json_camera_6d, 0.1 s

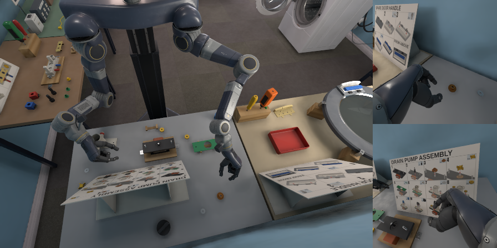R -314 131 744, 71 24 66, 17 86 -49, 14, tips 15 26 124, 15 67 125, 6 43 74, -10 40 66, -22 39 59. L 184 239 771, -27 86 44, -90 -38 19, 16, tips 15 -25 125, 15 -68 126, 6 -44 75, -10 -40 66, -22 -39 59. Base. Camera 863, 3 -50 -86
{"right": {"position": [-0.314, 0.131, 0.744], "rotation": [0.681, -0.459, -0.570, 0.170, 0.856, -0.488], "gripper": 0.014, "thumb": [0.015, 0.026, 0.124], "index": [0.015, 0.067, 0.125], "middle": [0.006, 0.043, 0.074], "ring": [-0.010, 0.040, 0.066], "little": [-0.022, 0.039, 0.059]}, "left": {"position": [0.184, 0.239, 0.771], "rotation": [-0.332, 0.346, -0.878, -0.904, -0.382, 0.191], "gripper": 0.016, "thumb": [0.015, -0.025, 0.125], "index": [0.015, -0.068, 0.126], "middle": [0.006, -0.044, 0.075], "ring": [-0.010, -0.040, 0.066], "little": [-0.022, -0.039, 0.059]}, "base": [0.000, 0.000, 0.000]}

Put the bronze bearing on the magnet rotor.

{"right": {"position": [-0.352, 0.142, 0.731], "rotation": [0.701, -0.333, -0.631, -0.043, 0.863, -0.503], "gripper": 0.014, "thumb": [0.015, 0.026, 0.124], "index": [0.015, 0.067, 0.125], "middle": [0.006, 0.043, 0.074], "ring": [-0.010, 0.040, 0.065], "little": [-0.021, 0.040, 0.059]}, "left": {"position": [0.179, 0.273, 0.775], "rotation": [-0.230, 0.241, -0.943, -0.938, -0.314, 0.149], "gripper": 0.016, "thumb": [0.015, -0.026, 0.125], "index": [0.015, -0.068, 0.126], "middle": [0.006, -0.044, 0.075], "ring": [-0.010, -0.040, 0.066], "little": [-0.021, -0.039, 0.060]}, "base": [0.000, 0.000, 0.000]}
